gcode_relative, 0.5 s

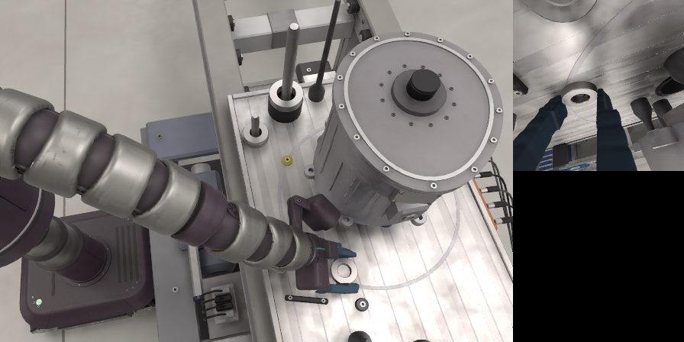R 815 -288 23, 62 -2 -78, 17 98 11, 55. Camera 577 -437 906, 8 41 -91, 98 -19 0

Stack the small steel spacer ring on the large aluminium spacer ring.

G91 G1 X-22.6 Y10.7 Z31.5 A0.1 B-0.3 C2.4 S44.8
